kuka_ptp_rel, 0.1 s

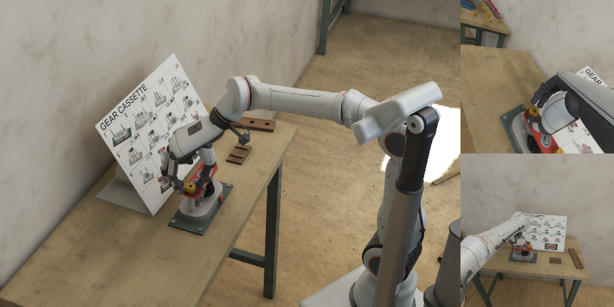R joints -22 -3 105 17 61 -73, 503 302 132, 2 4 -100, 44 90 4, 30, tips 22 41 176, 34 92 178, 9 92 178, -14 57 94, -30 55 85. Torso joints 325. Base. Camera -622 948 1246, 65 -45 -62, -57 -82 -1

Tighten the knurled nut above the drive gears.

GRIP(21.2)
SET_thumb({thumb_x 0.1, thumb_y 0.9, thumb_z 0.0})
SET_index({index_x 0.0, index_y -1.6, index_z -0.9})
SET_middle({middle_x 0.0, middle_y -1.4, middle_z 0.1})
